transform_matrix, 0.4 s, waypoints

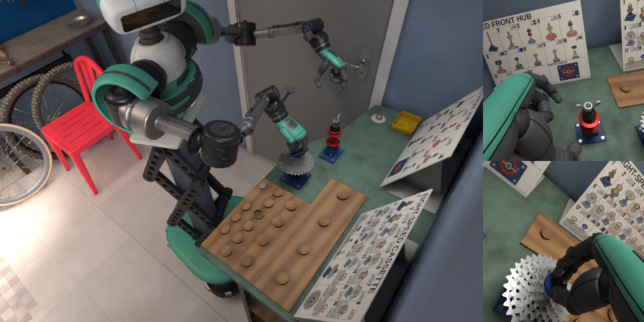R 447 0 156, 3 -4 -100, 90 -43 5, 12, tips 15 32 124, 24 57 125, 7 60 125, -10 43 56, -22 42 51. L 525 213 271, -8 -42 -90, -98 19 -1, 40, tips 15 -9 117, 15 -85 118, 6 -43 75, -9 -40 66, -21 -39 60. Base. Camera 567 -792 995, -26 62 -74, 95 28 -10
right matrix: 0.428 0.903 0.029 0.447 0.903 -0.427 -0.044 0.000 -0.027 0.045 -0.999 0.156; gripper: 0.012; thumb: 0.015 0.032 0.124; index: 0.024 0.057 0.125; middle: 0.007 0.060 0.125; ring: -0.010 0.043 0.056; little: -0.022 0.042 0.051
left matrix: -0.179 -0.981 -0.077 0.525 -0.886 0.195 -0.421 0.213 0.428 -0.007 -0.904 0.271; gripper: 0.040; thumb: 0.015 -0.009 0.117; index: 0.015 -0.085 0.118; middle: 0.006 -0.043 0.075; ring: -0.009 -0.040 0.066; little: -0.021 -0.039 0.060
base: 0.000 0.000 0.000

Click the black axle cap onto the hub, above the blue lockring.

right matrix: 0.428 0.903 0.029 0.447 0.903 -0.426 -0.044 0.000 -0.027 0.045 -0.999 0.151; gripper: 0.000; thumb: 0.016 0.051 0.118; index: 0.022 0.050 0.123; middle: 0.006 0.047 0.120; ring: -0.011 0.042 0.056; little: -0.022 0.042 0.052
left matrix: -0.179 -0.981 -0.077 0.525 -0.886 0.195 -0.421 0.214 0.428 -0.007 -0.904 0.271; thumb: 0.016 -0.009 0.117; index: 0.015 -0.084 0.118; ring: -0.009 -0.040 0.065
